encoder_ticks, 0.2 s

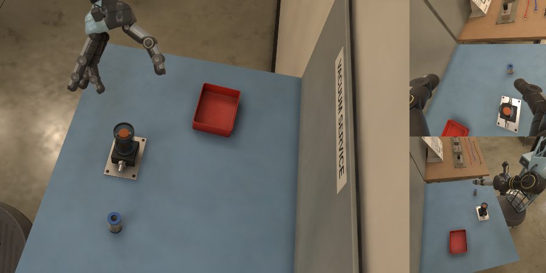R joints -13 30 18 107 -63 77 -104, 684 78 1231, 24 -77 -60, -92 2 -39, 128, tips 0 -77 176, 30 125 157, 0 74 178, -30 125 157. Torso joints 642. Camera 675 -633 2078, 16 52 -84, 98 -15 10
1896,2389,2252,3268,1334,2926,869,128,0,-77,176,30,125,157,0,74,178,-30,125,157,642

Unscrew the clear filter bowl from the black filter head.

1889,2383,2232,3273,1364,2883,1093,114,0,-71,176,30,125,157,0,64,178,-30,125,157,642
